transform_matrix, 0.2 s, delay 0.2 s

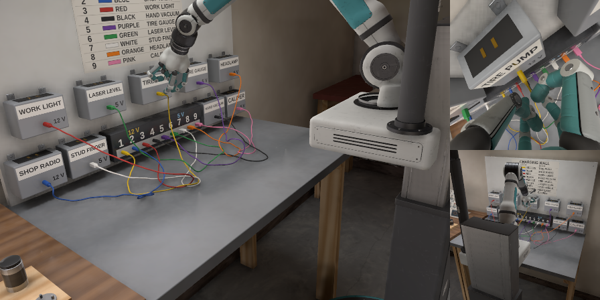R 752 156 266, 55 0 -83, -83 -1 -55, 36, tips 0 28 99, 25 -8 108, 15 20 146, -15 20 147, -25 -8 109. Base. Camera -261 1033 526, 61 -71 -36, -77 -64 -5
matrix: 0.010 -0.834 0.551 0.752 -1.000 -0.009 0.004 0.156 0.002 -0.551 -0.834 0.266; gripper: 0.036; thumb: 0.000 0.028 0.099; index: 0.025 -0.008 0.108; middle: 0.015 0.020 0.146; ring: -0.015 0.020 0.147; little: -0.025 -0.008 0.109
base: 0.000 0.000 0.000

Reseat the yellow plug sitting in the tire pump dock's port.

matrix: 0.042 -0.848 0.528 0.660 -0.999 -0.041 0.014 0.154 0.009 -0.528 -0.849 0.292; thumb: 0.000 0.028 0.100
